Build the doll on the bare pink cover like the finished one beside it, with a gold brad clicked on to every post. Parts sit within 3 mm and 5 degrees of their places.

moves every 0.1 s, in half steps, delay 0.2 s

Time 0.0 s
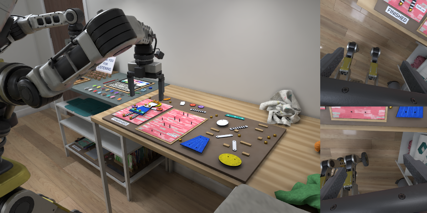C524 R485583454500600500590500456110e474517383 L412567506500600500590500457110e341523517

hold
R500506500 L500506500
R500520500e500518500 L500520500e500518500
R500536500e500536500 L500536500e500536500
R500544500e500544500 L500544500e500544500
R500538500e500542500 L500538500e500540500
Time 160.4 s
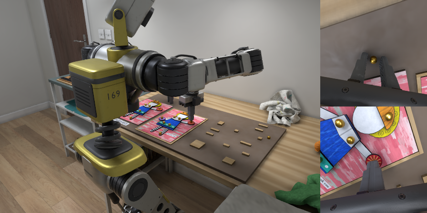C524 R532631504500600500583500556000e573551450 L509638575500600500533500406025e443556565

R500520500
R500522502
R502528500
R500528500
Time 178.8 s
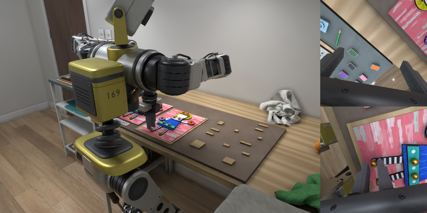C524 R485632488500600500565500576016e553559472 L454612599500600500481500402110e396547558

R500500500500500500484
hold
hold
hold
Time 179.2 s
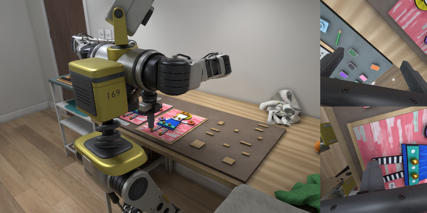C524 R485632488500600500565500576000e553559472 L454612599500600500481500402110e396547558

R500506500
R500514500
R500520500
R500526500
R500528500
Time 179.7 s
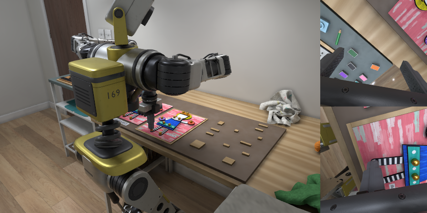C524 R485633488500600500565500576000e553560472 L454612599500600500481500402110e396547558

hold
R500522500
R500512500
R500504500
R500498500
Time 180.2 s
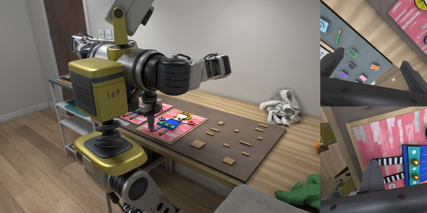C524 R485633488500600500565500576000e553560472 L454612599500600500481500402110e396547558

R500494500500500502519
hold
hold
hold
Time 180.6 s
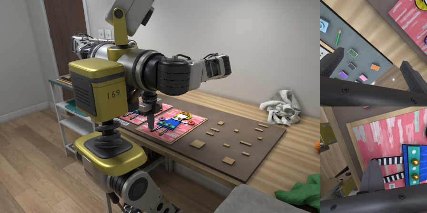C524 R485633488500600500565500576002e553560472 L454612599500600500481500402110e395548558

R500506500
R500516500
R500518500
R500512500
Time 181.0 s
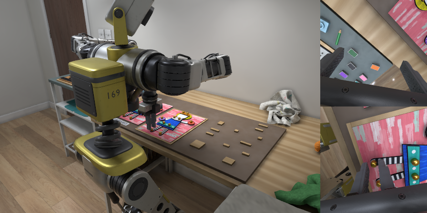C524 R485634488500600500565500576019e553560471 L454612599500600500481500402110e395547558

hold
hold
R498500500500500500481
hold
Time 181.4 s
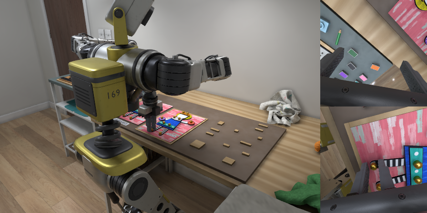C524 R485636488500600500565500576019e553561471 L454612599500600500481500402110e395547558

R500500500
R500500500
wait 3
R500498500
R500496500
hold
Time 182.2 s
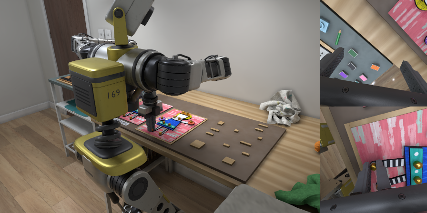C524 R485636488500600500565500576012e553562471 L454612599500600500481500402110e396547558

hold
R500498500
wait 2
R500500500
R500502500
Re496496503
R500502500500500498510
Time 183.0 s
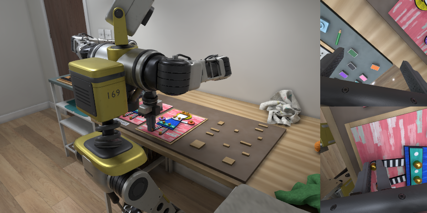C524 R485635488499600500565500576012e553561471 L454612599500600500481500402110e396547558

R500500500500500498507
hold
hold
R500498500
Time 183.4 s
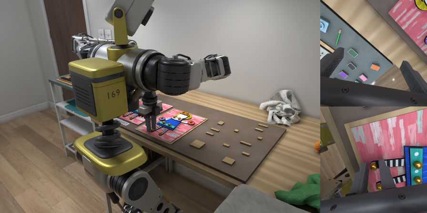C524 R485636488500600500565500576019e552561472 L454612599500600500481500402110e396547558

R500490500
R500482500
R500474500
R502470500500500500505
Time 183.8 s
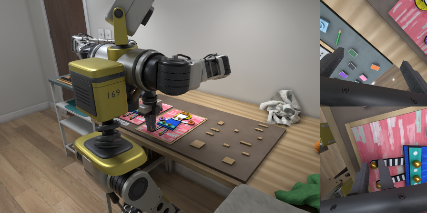C524 R485634488500600500565500576019e552560472 L454612599500600500481500402110e396547558

R505472497
R515474491500500500528
R537474480
R561474467500500500531
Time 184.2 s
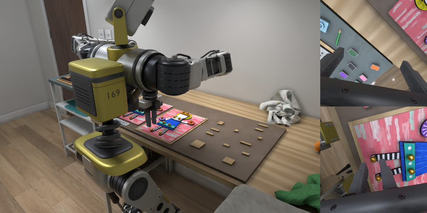C524 R486628488500600500565500576038e554557471 L454612599500600500481500402110e396547558

R579472458
R589470454500500500532e572464410
R594470451e569460396
R594470449
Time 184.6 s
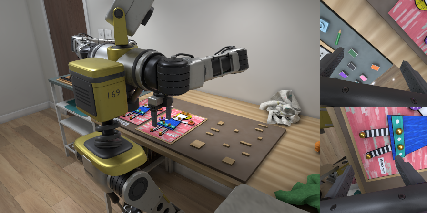C524 R502621479500600500565500576109e569550456 L454612599500600500481500402110e396547558

R592472449
R589472454
R576476460
R559482468
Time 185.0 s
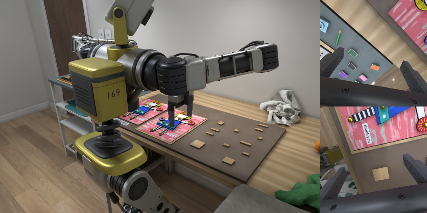C524 R520616470500600501565500576110e579545436 L454612599500600500481500402110e396547558

R537488480
R519494492
hold
R502500500
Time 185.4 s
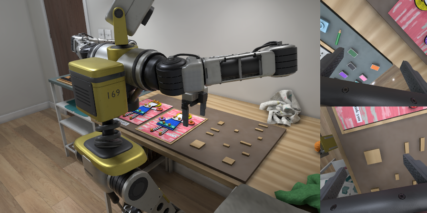C524 R531612464500600500565500576110e582542416 L454612599500600500481500402110e396547558

hold
hold
hold
hold
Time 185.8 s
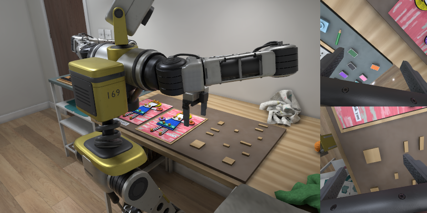C524 R531612464500600500565500576110e582542415 L454612599500600500481500402110e396547558

hold
hold
hold
hold
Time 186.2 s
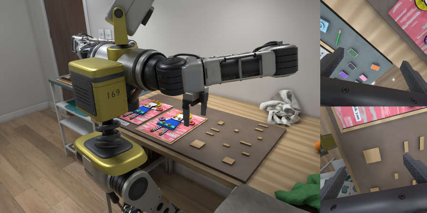C524 R531612464500600500565500576110e582542415 L454612599500600500481500402110e396547558

done
